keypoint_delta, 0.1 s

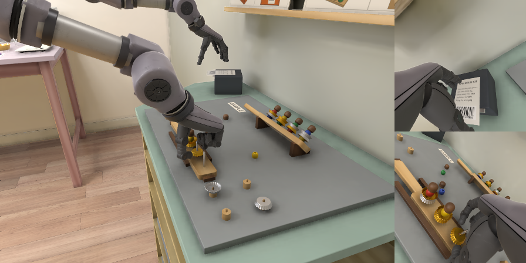R -3 319 526, 0 100 0, 78 0 62, 24, tips 15 19 109, 23 71 110, 5 44 67, -12 41 59, -27 39 54. L 56 221 1071, 0 100 0, -90 0 -44, 96, tips 15 12 123, 26 -105 124, 5 -106 125, -16 -106 122, -40 -102 103. Base. Camera 351, -1 45 90, 100 2 0

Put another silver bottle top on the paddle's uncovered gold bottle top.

R501488492498500497505500503t501499499i500503500m500500506r500499505l500500504 L500500500 B500500500
